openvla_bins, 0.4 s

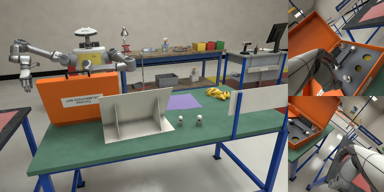R -881 -58 1454, 5 92 38, 21 36 -91, 69, tips 12 8 134, 25 93 135, 6 93 135, -11 43 71. L -462 -15 1451, 7 95 29, 10 -30 95, 47, tips 13 -18 134, 25 -82 135, 7 -80 135, -11 -44 69. Base. Camera 630, -5 -93 -38

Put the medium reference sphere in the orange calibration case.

128 128 128 128 128 128 169 128 128 128 128 128 128 128 128 128 128 128 128 173 104 99 137 87 118 164 127 134 128 128 121 128 128 121 128 128 128 128 128 128 128
